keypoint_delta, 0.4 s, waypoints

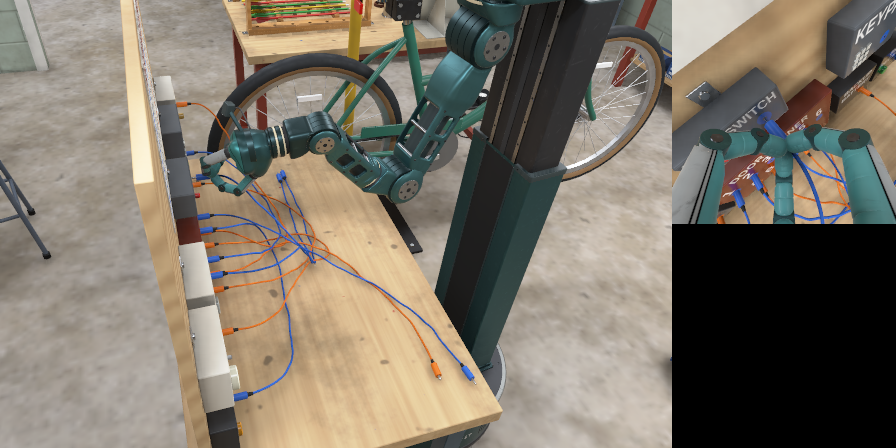R -222 677 900, -77 63 11, 57 60 57, 1, tips 0 -6 134, 9 5 137, -9 5 138. Base. Camera 938, 3 66 75, 100 -5 0

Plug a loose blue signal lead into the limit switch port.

R480498494503502503498496498t500506496i486492488m515491488 B500500500
